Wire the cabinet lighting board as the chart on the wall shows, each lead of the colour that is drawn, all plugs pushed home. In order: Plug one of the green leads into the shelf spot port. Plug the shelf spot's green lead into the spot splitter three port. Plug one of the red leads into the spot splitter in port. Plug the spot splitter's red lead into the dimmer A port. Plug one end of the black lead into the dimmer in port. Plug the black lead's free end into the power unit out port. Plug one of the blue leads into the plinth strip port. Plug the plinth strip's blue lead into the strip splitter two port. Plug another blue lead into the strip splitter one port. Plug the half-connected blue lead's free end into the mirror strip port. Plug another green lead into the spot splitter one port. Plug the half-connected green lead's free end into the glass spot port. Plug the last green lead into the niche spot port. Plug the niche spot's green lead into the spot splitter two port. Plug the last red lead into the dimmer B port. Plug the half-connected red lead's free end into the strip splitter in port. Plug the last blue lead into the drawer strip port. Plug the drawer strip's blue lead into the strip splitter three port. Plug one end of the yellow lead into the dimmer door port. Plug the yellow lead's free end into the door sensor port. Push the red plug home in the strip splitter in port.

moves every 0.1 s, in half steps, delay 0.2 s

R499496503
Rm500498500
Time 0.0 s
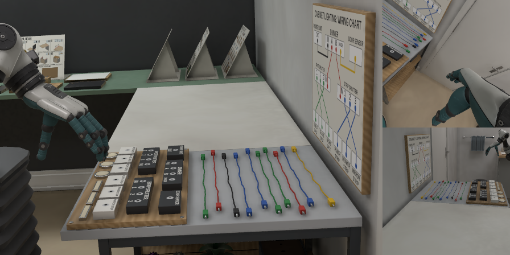C515 R440575498500600500600500492096t515488623i521606624m504606625r487607622l472604602e385581453

Ri498500500m500481499r500489501l500498501
Ri496500500m500456485r500458494l502476507
Ri495500500m502445462r502437467l506446496
Rm502460457r503450448l507440468
Ri498500500m502483470l505463455
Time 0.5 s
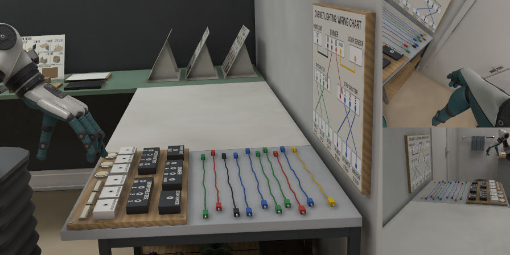C515 R440575498500600500600500492085t515488623i518605624m504571617r487576620l473588608e385581452

Rl501490465
Rm500499494l500500486
Rt500501500i500499500m500500495r500501495l500501494
Rt500512501i500489501
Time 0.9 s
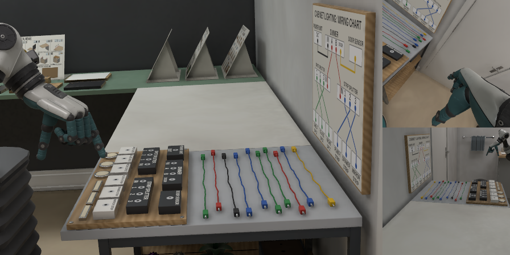C515 R440575498500600500600500492071t515488623i515605624m506543579r490539571l478539564e385581452

Rt500515501i500487501
Rt500515501i500485501
Rt500513500i500486500
Rt500514500i500487500
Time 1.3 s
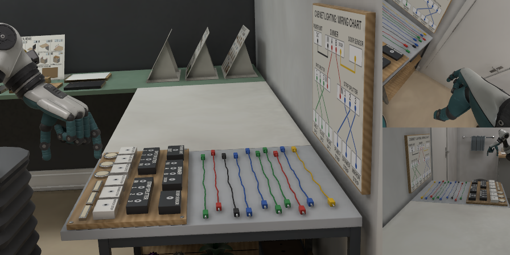C515 R440575498500600500600500492053t515501624i515593625m506543574r490540566l479539560e385581452

Rt500513500i500488500
Rt500511500i500488500
Rt500509500i500488500
Rt500508500i500495500
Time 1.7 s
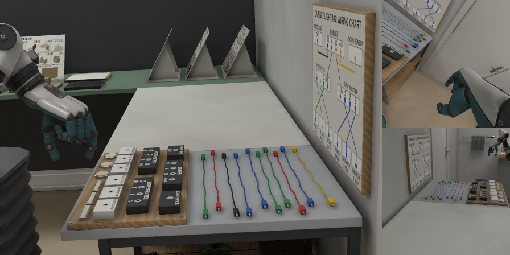C515 R440575498500600500600500492028t515517624i515576625m506543574r490540566l479539560e385581452

Rt500504500i500495500
Rt500503500
Rt500501500i500498500
Rt501511497i501490497m500500499r500500498l500500499
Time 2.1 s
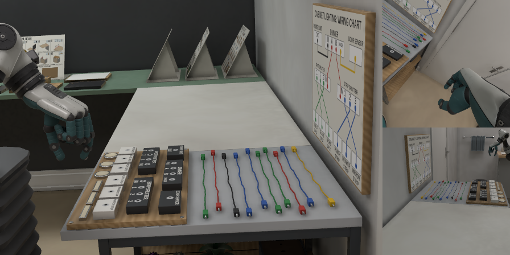C515 R440575498500600500600500492016t515525625i516568625m506543574r490540566l479539560e385581452

Rt500501500i500499500m500501500r500500499l501500500
Rt500508498i500493498m500500499r500500499l500500499
Rt501513496i502488496m500500497r500500497l500500497
Rt499498501i499503501m500500501r500500501l500500501
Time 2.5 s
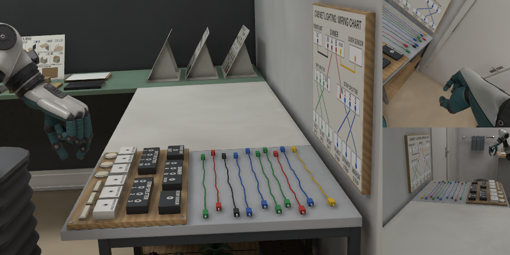C515 R440575498500600500600500492008t516530624i516562625m506544574r490540565l479539559e385581452

Rl500500501
Rt499490503r500500502
hold
hold
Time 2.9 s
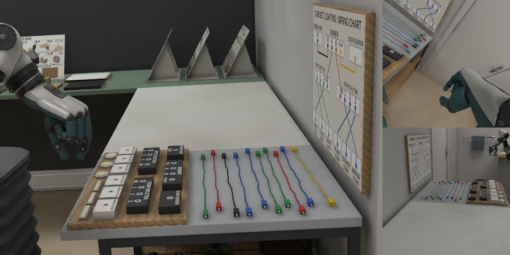C515 R440575498500600500600500492008t515530624i516563625m506544574r490540566l479539559e385581452

R498494505
R498492505
hold
hold
hold
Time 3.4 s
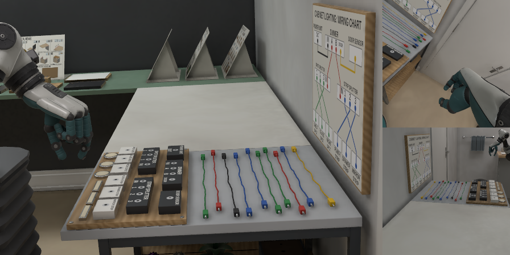C515 R439575498500600501600500492011t515528625i515565625m506544575r490540566l478539559e386581453

R497492503
R497480503499500498500e489480493
R497462503e485464495
R497446503e484450497
R495442504499500498500e484446497
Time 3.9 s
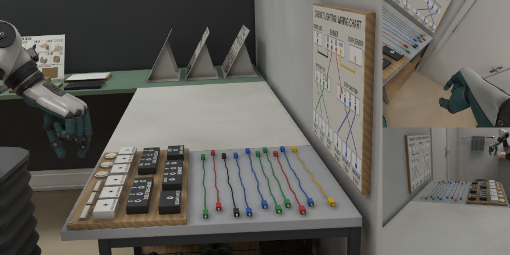C515 R439573498500600500600500492011t515528625i515565625m506544575r490540566l478539559e386581453

R498450505e485452495
R498470505e489472493
hold
R499500503500500500500
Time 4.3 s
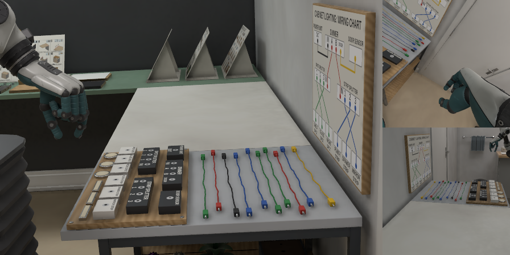C515 R439563498502600500600498492011t515528625i515565625m506544575r490540566l478539559e385571453

R501496502
hold
hold
B500501500
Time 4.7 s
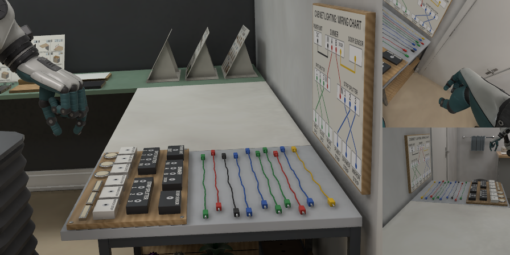C515 R439563498502600500600498492011t515528625i515565625m506544575r490540566l478539559e384570453

B500506500
B500514501
B500522502
B501530502
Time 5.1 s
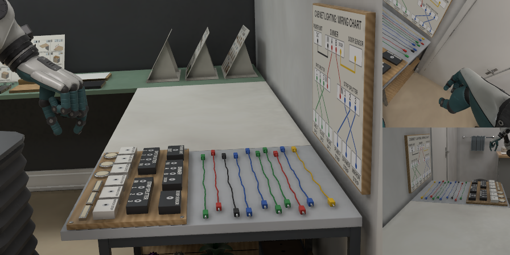C515 R439563498502600501600498492011t515528625i515565625m506544575r490540566l478539559e385570454

B501538502
B501545502
B501552503
B501558504
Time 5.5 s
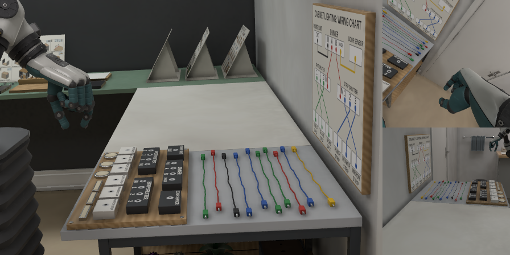C515 R440562511502600500600498493011t515528625i515565625m506544575r490540566l478539559e388571467

B501563504
B501567504
B501570504
B501572505
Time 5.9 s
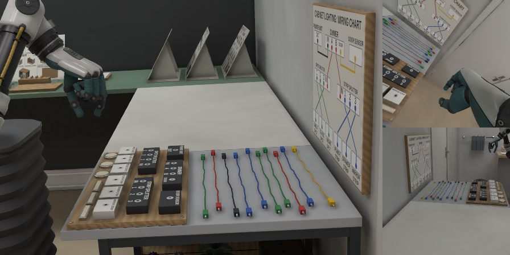C515 R443563536502600500600498494011t515528625i515565625m506544575r490540566l478539559e390571491

B501573505
B501575504
B501574504
B501573504
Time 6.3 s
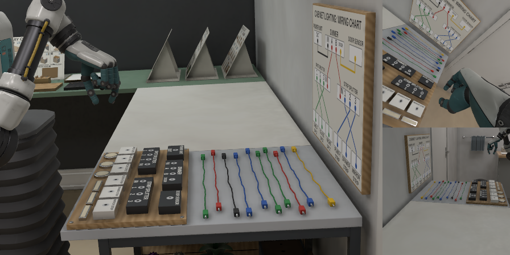C515 R446563567502600500600498495011t515528625i515565625m506544575r490540566l478539559e394570521

B500570505
B500565504
B501561504
B501556503
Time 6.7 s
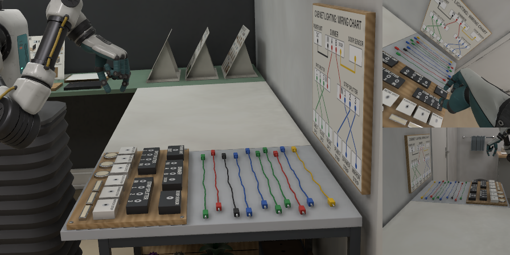C515 R449562599502600500600498496011t515528625i515565625m506544575r490540566l478539559e396570551

B501550503
B501544503
B501537503
B500529502
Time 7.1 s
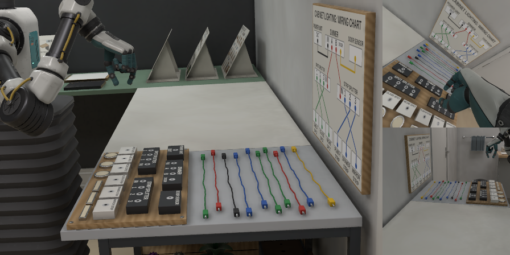C515 R451562623502600500600498497011t515528625i515565625m506544575r490540566l478539559e398570575

B500521501
B500512500
hold
hold
